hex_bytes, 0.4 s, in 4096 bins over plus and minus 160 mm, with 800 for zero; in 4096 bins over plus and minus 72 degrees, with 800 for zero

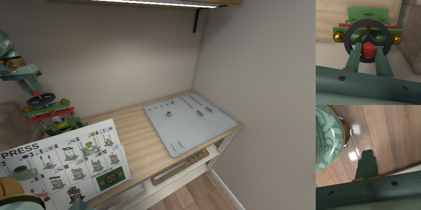R 306 959 -93, 11 98 17, 91 -17 37, 0. L -571 261 432, 0 100 -1, -96 0 -27, 27. Base. Head 20 38. Camera 1425, 0 61 79, 100 0 0

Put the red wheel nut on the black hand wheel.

800800800800800800FFF80A807847800800800C6D800800800800800
